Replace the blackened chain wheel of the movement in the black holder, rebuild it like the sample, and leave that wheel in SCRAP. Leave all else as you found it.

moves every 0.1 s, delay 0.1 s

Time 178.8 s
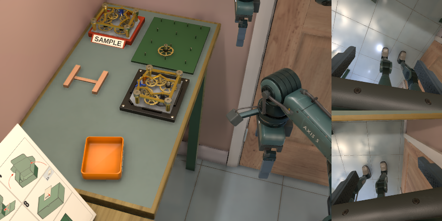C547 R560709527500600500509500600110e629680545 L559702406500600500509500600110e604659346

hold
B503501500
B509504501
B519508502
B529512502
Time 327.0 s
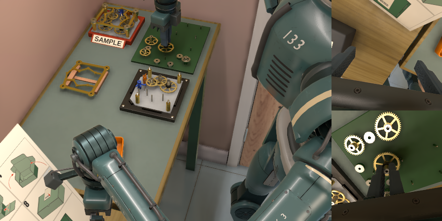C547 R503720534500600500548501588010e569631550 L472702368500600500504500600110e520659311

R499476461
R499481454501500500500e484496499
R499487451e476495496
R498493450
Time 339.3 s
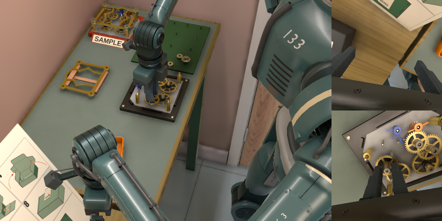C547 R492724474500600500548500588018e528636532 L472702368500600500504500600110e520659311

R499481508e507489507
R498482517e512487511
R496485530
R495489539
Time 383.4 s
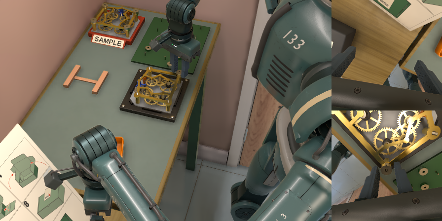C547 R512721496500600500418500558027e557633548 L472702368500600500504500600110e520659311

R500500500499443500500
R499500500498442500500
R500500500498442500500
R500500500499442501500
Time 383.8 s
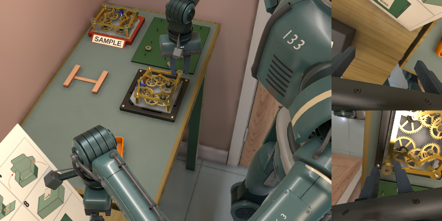C547 R512721496501600500403500476027e556633547 L472702368500600500504500600110e520659311

R500500500499442501500e497497499
R500500500499443500500
R500500500498443500500
R501501500498442500500e497497499
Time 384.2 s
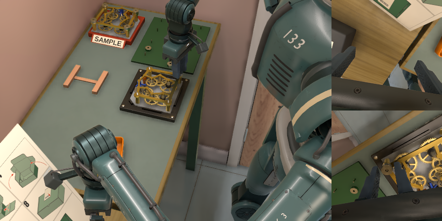C547 R512721495501600500464500407027e555632547 L472702368500600500504500600110e520659311

R500500500499455501472
R500500500499478500500
R500500500500494500500
hold
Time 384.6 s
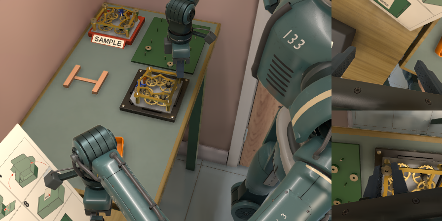C547 R512721495500600500505500400018e555631547 L472702368500600500504500600110e520659311

hold
hold
R500500500500513500500
R500500500501535500500
R500500500501551499500
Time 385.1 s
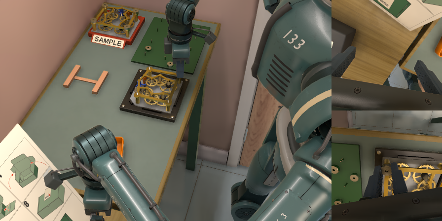C547 R512721495500600500490500400017e555631547 L472702368500600500504500600110e520659311

R500500501502556499500
R500500501502556499500
R500500501502557499500e499501499
R500500501502557499500
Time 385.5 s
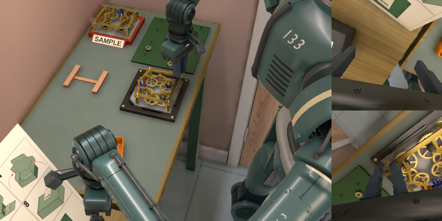C547 R512721495500600499421499439017e556632547 L472702368500600500504500600110e520659311

R500500501503557499500
R500500501503557499500
R500500501502556498500
R500500501501556499500e499498500
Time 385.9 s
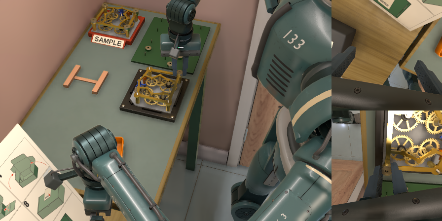C547 R512721495499600499402499519017e557633547 L472702368500600500504500600110e520659311

R501500501502557499500
R501500501502557499500
R501500501502557499500
R501500501501557499500
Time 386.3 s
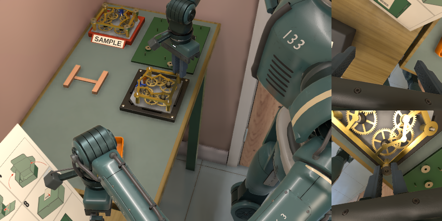C547 R512721495499600499449500586017e557634548 L472703368500600500504500600110e520659311

R501500501501557499500
R501500501502556499500
R501500501502556499500
R501500501502557499500e498498500
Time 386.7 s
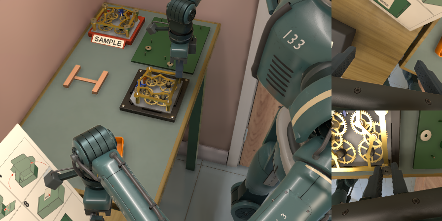C547 R512721495499600499520501598017e558635548 L472702368500600500504500600110e520659311

R501500501502557499500
R501500500502557499500
R501500500502557499500
R501500500501544499500
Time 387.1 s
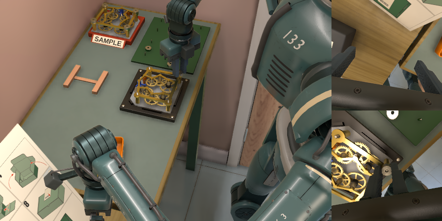C547 R512721495499600500586501551017e558635548 L472702368500600500504500600110e520659311

R500500500500522499500
hold
R500500501500503500500
hold
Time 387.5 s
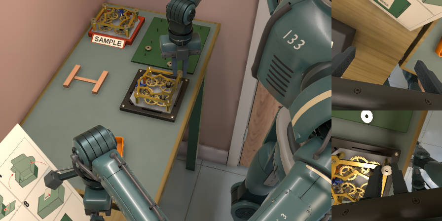C547 R512721495500600500599500515018e558635548 L472702368500600500504500600110e520659311

hold
R500500501501501500510
hold
hold
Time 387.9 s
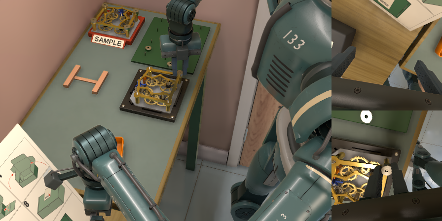C547 R512721496500600500599500513026e558635548 L472702368500600500504500600110e520659311

hold
R500496499
R500490500
R497486505500492500500
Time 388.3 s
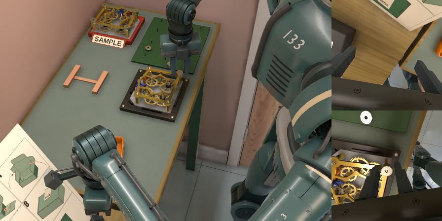C547 R512721495500600501599500513028e558635548 L472702368500600500504500600110e520659311

R492486513499478500500
R485489524499468500500
R478493534499465500500
R474498540499464500500
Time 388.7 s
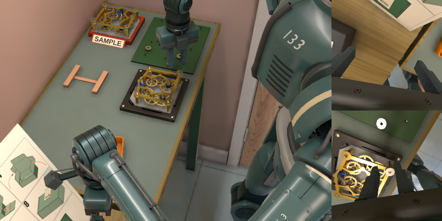C547 R508715503500600500589500545028e563633549 L472702368500600500504500600110e520659311

R473502542499464500500
R474506542499464501500
R474509541499464501500e491500498
R475513540499464501500e487500497
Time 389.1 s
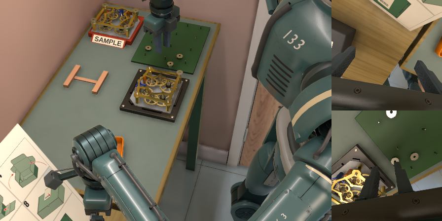C547 R497716522500600500554500584028e562632549 L472702368500600500504500600110e520659311

R477517536499464501500
R483521528500464501500
R490521517500464501500
R495516508500472501500
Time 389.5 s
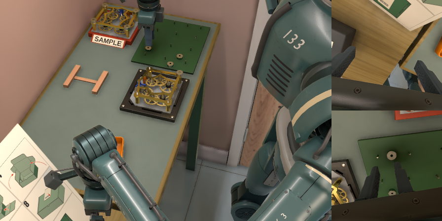C547 R489723536500600500504500600028e555635547 L472702368500600500504500600110e520659311

R498507503500486501500
R500501500500496500500
hold
hold
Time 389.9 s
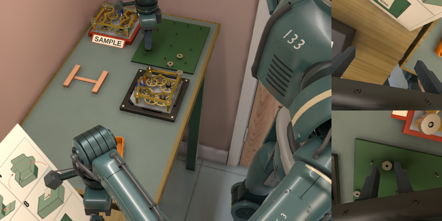C547 R488726537500600499485501599028e555635547 L472702368500600500504500600110e520659311

R500506500
R501511501
R501511501
R500508501
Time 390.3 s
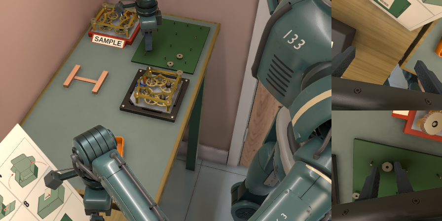C547 R489729537500600500485500599028e554636546 L472702368500600500504500600110e520659311

R500506500
R500504499500500500472
hold
hold
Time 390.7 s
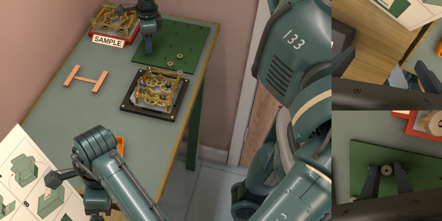C547 R488732537500600499485500599019e553637546 L472702368500600500504500600110e520659311

hold
R500499500
R500494500
R500488500500496500500
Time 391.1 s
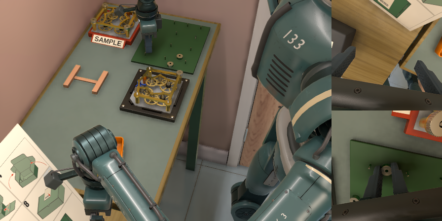C547 R489731537500600500485500599017e553637546 L472702368500600500504500600110e520659311

R499482497500477501500
R499479492499457501500e503492502
R499477482499447500500e500491501
R498478472499445500500
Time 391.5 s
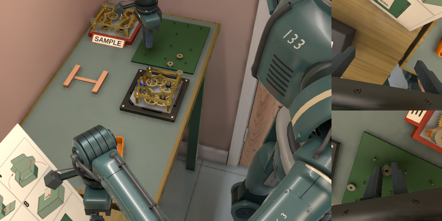C547 R488723535500600500445500584017e555634547 L472702368500600500504500600110e520659311

R498481465499445500500
R497485463499446501500
R497488462499446501500
R497491461499445500500e484498494
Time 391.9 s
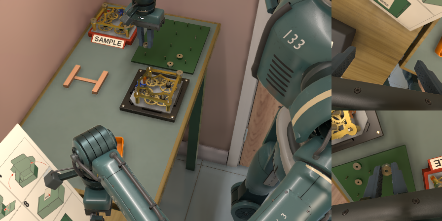C547 R487716520500600500402500518017e552633546 L472702368500600500504500600110e520659311

R497493461499445500500e480496492
R496494461498446500500
R497495461498446500500
R497497461499445500500
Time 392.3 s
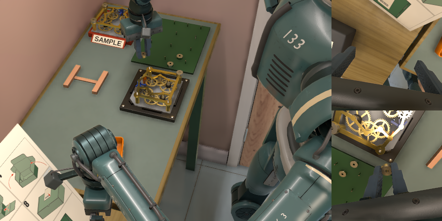C547 R485712502501600500420500440017e543632542 L472702368500600500504500600110e520659311

R497498460499445501500e475500485
R496498460498446501500e475498484
R497499462498446500500e476500483
R497501466499446500500e477502482
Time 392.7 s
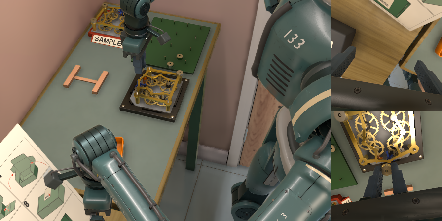C547 R483712485500600500489500401017e532632535 L472703368500600500504500600110e520659311

R497502473499445500500e481501484
R498503481498449500500e487498489
R500502490498468500500e493500493
R500501497
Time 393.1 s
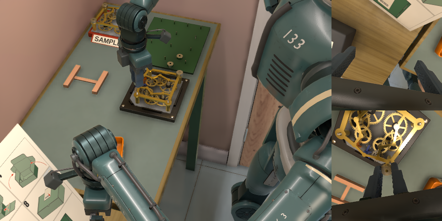C547 R482713474500600500560500420017e526632530 L472703368500600500504500600110e520659311

hold
R500500500500500500500
R500501500
R499508499
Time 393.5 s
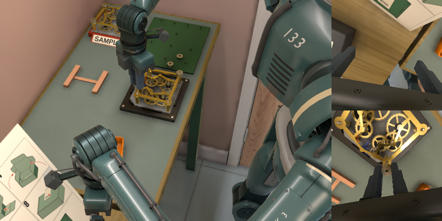C547 R482713474500600500563500423017e526633530 L472703368500600500504500600110e520658311

R499515499
R499515499
R500512500
R501509500
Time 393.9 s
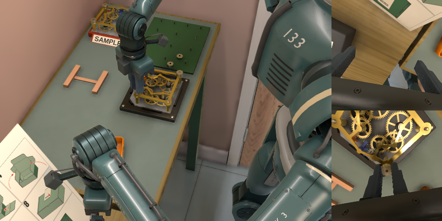C547 R481717473501600500563500423017e525635529 L472702368500600500504500600110e520658311

R500508500501504500500
R500505500501525500500
R500501500501547500500
R500501500501558500500e501503501
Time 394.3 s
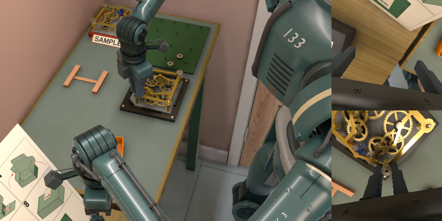C547 R482721473500600500542500409017e525637529 L472702368500600500504500600110e520658311

R500501500502560500500
R500501500502560500500
R500501501502560500500
R500500501502560500500e500503499
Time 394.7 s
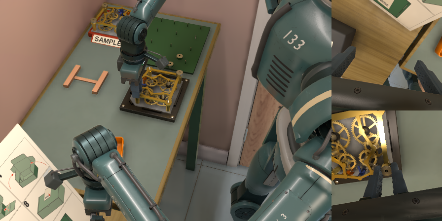C547 R482721473500600499457499410017e526639530 L472702368500600500504500600110e520659311

R500500501502560499500
R500500501502561499500
R500500501502561499500
R500500501502560499500e499503498
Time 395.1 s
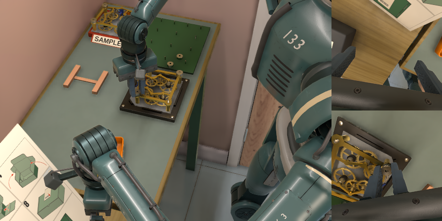C547 R482721473499600499403499478017e527641530 L472702368500600500504500600110e520659311

R500500501502560499500
R500500501502560499500
R500500501502560499500
R500500501502560499500e500504499
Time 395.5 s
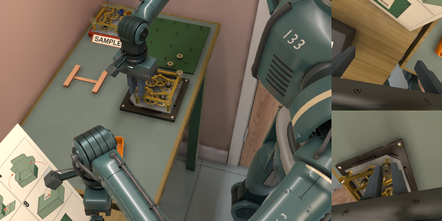C547 R482721473499600499421500561017e528643530 L472702368500600500504500600110e520659311

R500500501502561499500
R500500500502561500500
R500500500502560500500
R500500500501560500500e501503500
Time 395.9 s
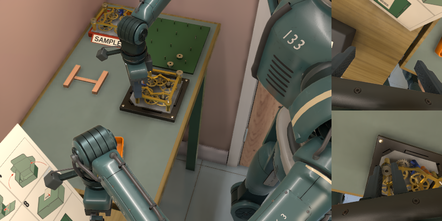C547 R482721473499600500499500600017e528646530 L472702368500600500504500600110e520659311

R500500500502560500500
R500500500502560500500
R500500500502556500500
R500500500501535500500
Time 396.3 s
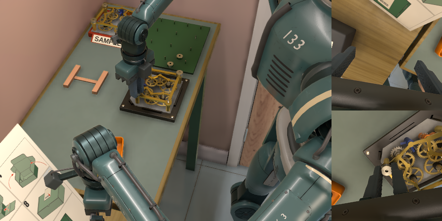C547 R482721473499600500577501564017e529648530 L472702368500600500504500600110e520659311

R500500500501513500500
hold
hold
R500500500500500500510
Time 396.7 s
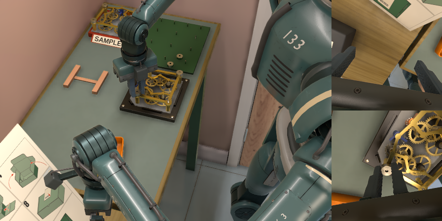C547 R482721473499600500588501547017e529648530 L472702368500600500504500600110e520659311

hold
hold
hold
R500500500500496500500
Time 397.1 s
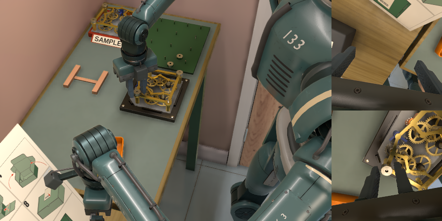C547 R482721474499600500588501547027e529648530 L472702368500600500504500600110e520659311

R500500500500477500500e497495499
R500500500499455500500
R500500500499444499500
R500500501499443499500e497494499
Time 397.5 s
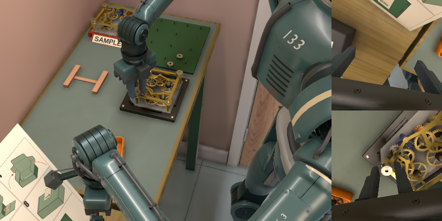C547 R482721473499600500568501573027e529647530 L472702368500600500504500600110e520659311

R500500500499442500500
R500500500498442500500
R500500500498442500500e498494500
R500500500499443500500
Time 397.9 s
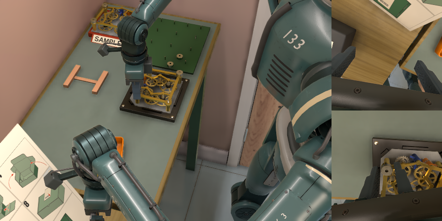C547 R482721474500600499478500598027e528644530 L472702368500600500504500600110e520659311

R500500500499443500500
R500500500499442500500
R500499500498442500500e497493499
R500499500498442500500
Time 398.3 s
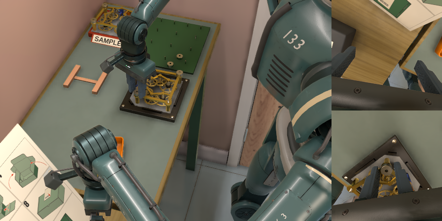C547 R482721474500600500412500548027e527642530 L472702368500600500504500600110e520659311

R500500500499442500500
R501501500499443500500
R500500500499443500500e497495498
R500499500498442500500
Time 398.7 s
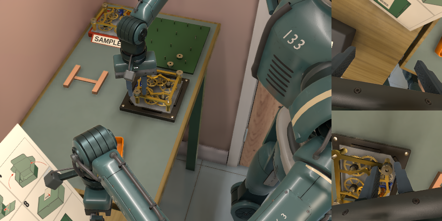C547 R482721474500600500406500465027e526640530 L472702368500600500504500600110e520659311

R500500500498442500500
R500500500499442500500e498493500
R500500500499442500500
R500500500498442500500
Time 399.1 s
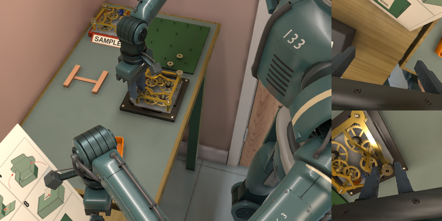C547 R482721474500600500465500406027e525638529 L472703368500600500504500600110e520659311

R500500500498443500500
R500500501499447500472e498495499
R500500500499466500500
hold
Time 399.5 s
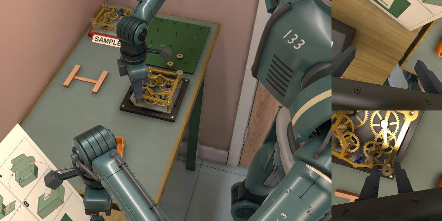C547 R482721474500600500536500407027e525637529 L472702368500600500504500600110e520659311

R500500500500498500500
R500500500500504500500
R500500500501525500500
R500500500501547500500
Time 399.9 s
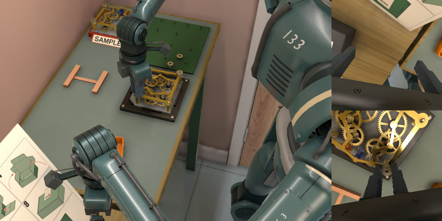C547 R482721474500600500541500409017e525637529 L472702368500600500504500600110e520659311

R500500500502558500500
R500500501502560500500e501503500
R500500501502560500500
R500500501503560500500
